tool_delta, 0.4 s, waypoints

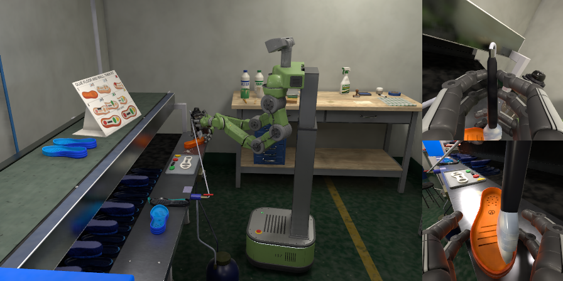R -93 837 2437, -55 35 -76, -81 0 59, 97, tips 18 -57 146, 18 56 146, -18 48 147, -18 -47 147. L -123 692 2432, -76 6 65, 59 -36 72, 10, tips 19 11 145, 18 -14 146, -18 -14 146, -18 14 146. Base. Camera 869, 0 33 94, 100 1 0

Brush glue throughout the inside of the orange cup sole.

R499501499500500500501t500500500i500499499m500498500r500502500 L501501520500501498490t500479488i500536479m500533481r500468481
